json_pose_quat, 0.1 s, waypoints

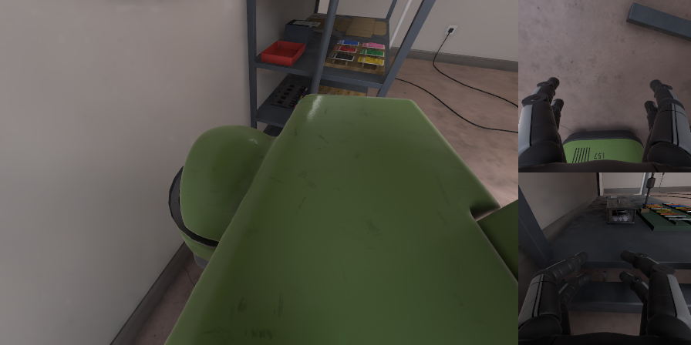R 68 -842 78, -24 -93 -27, -97 25 0, 46, tips 18 -31 147, 18 31 147, -18 31 147, -18 -31 146. L 47 571 248, 0 -1 -100, 100 -9 0, 126, tips 18 74 147, 18 -74 147, -18 -74 147, -18 74 147. Base. Head -83 49. Camera 41 -76 859, 8 -66 -75, -99 -12 0
{"right": {"position": [0.068, -0.842, 0.078], "rotation": [0.479, 0.488, -0.629, 0.370], "gripper": 0.046, "thumb": [0.018, -0.031, 0.147], "index": [0.018, 0.031, 0.147], "middle": [-0.018, 0.031, 0.147], "ring": [-0.018, -0.031, 0.146]}, "left": {"position": [0.047, 0.571, 0.248], "rotation": [0.001, 0.739, 0.674, -0.003], "gripper": 0.126, "thumb": [0.018, 0.074, 0.147], "index": [0.018, -0.074, 0.147], "middle": [-0.018, -0.074, 0.147], "ring": [-0.018, 0.074, 0.147]}, "base": [0.000, 0.000, 0.000], "head": [-1.451, 0.850]}

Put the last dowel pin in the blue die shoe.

{"right": {"position": [0.068, -0.842, 0.076], "rotation": [0.476, 0.490, -0.631, 0.368], "gripper": 0.040, "thumb": [0.018, -0.026, 0.147], "index": [0.018, 0.025, 0.147], "middle": [-0.018, 0.026, 0.147], "ring": [-0.018, -0.026, 0.146]}, "left": {"position": [0.047, 0.571, 0.249], "rotation": [0.002, 0.742, 0.670, 0.000]}, "head": [-1.449, 0.850]}
